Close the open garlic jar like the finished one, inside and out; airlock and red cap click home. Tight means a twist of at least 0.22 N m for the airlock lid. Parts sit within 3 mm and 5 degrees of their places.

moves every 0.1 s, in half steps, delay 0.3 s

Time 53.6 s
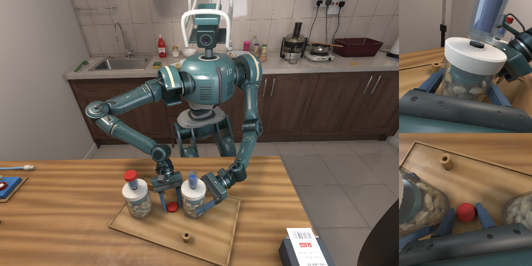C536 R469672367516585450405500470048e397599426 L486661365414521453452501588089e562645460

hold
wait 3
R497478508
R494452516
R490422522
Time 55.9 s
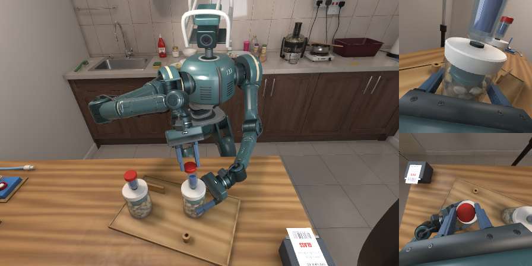C536 R490618365515585450405499470041e410587413 L486661365414521453452501588089e561645460

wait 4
R501502497
R500506496
R500510496
R501512497
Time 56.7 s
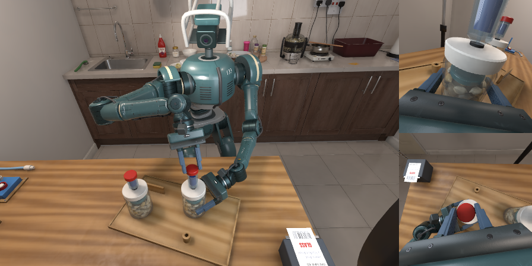C536 R490621365515585450405499470041e411589412 L486661365414521453452501588089e561645460

R500512500
R500512500
R500512500
R500512500
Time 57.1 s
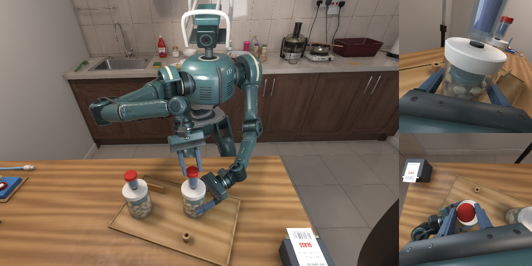C536 R490623365515585450405499470041e411589412 L486661365414521453452501588089e561645460

R499512498
R499512498
R502512499
R500516500
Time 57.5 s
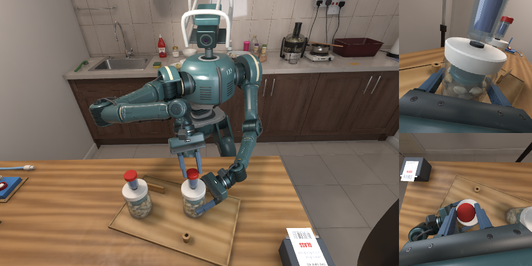C536 R490625365515585450405499470041e410590412 L486661365414521453452501588089e561645460

R500520500
R500526500
R500528500
R500534500
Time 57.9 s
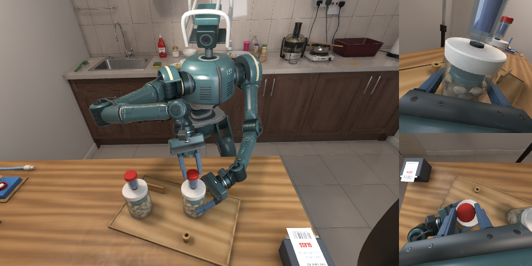C536 R490626365516584449405500470041e410590413 L486661365414521453452501588089e561645460

R500538500
R499500498503500501500 L501502497
hold
L501502497
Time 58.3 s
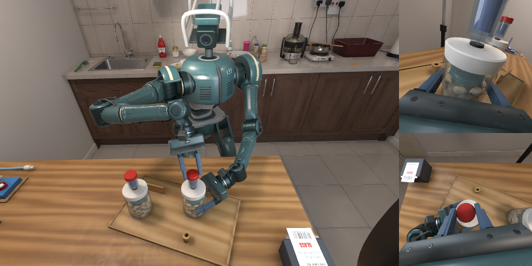C536 R490627365516584447405500470041e410591413 L486661365414521453452501588089e561645459

hold
hold
hold
R500500500
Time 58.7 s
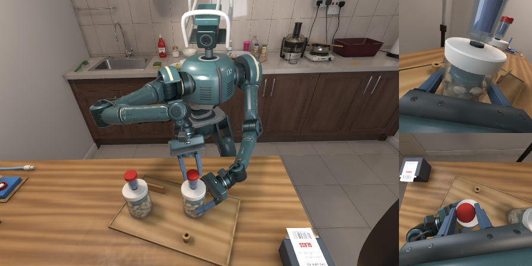C536 R490627365516584448405500470041e410591413 L486661364414521453453501588089e561645459

hold
hold
hold
R500500500500500500514 L500502500500500500519
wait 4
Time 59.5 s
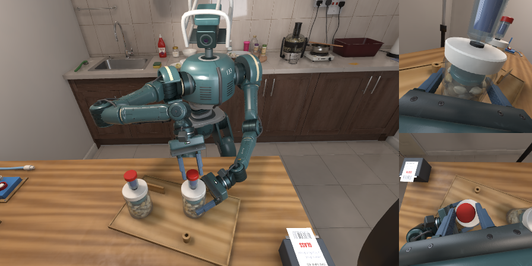C536 R490627364516584448405500470055e410591413 L486662365414521453453501588099e561645460

hold
R499494503 L505498502
R497474508503500501500 L519498509
R495454519 L536498520
R490442539 L548496526
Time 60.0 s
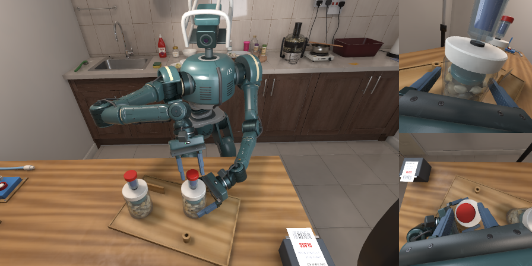C536 R490627365516584448405500470055e410591413 L486661364414521453453501588108e562645460

R483442557 L548494527
R475448571 L549494529
R474458574 L554488530500500500500
R481468558 L556476531
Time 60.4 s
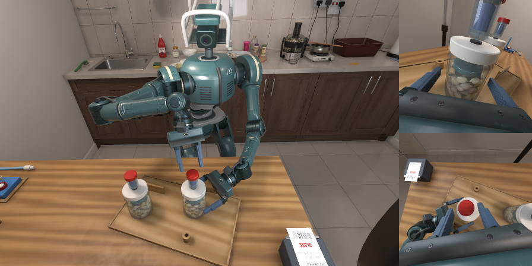C536 R489618369515585449405500470055e409589413 L493661368414521453452501588108e568648463

R488478540 L554466530
R493488520 L542468523
L528476516
L514486507
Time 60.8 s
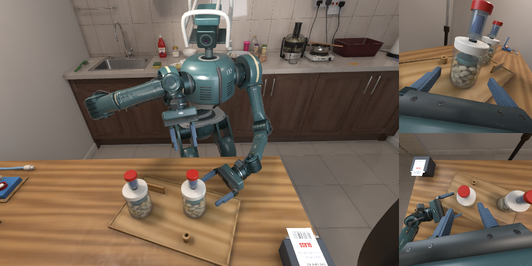C536 R485608383516585449405500470055e405585418 L505657375414521453452501588108e582652470

hold
hold
hold
hold
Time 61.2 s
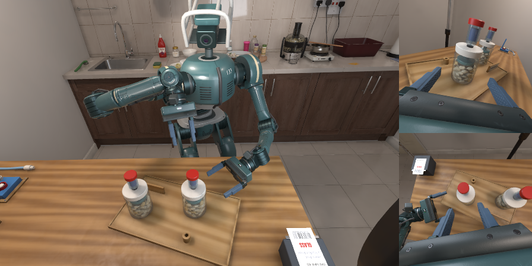C536 R484607385516585449405500470055e404585418 L510652378414521453452501588108e586652472

hold
hold
hold
hold
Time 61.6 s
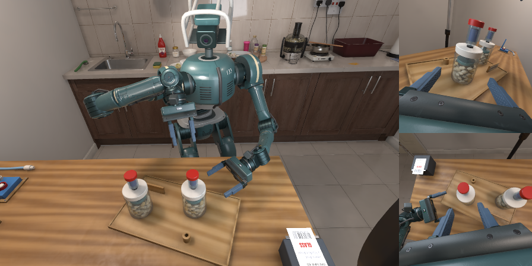C536 R484607385515585449405500470055e405585418 L510652378414521453453501588108e586652472

hold
hold
hold
hold
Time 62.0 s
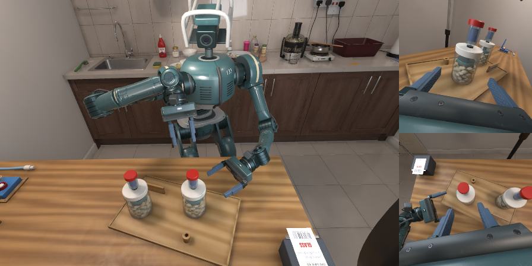C536 R484607385515585449405500470055e405585418 L510652378414521453453501588108e586652472

done
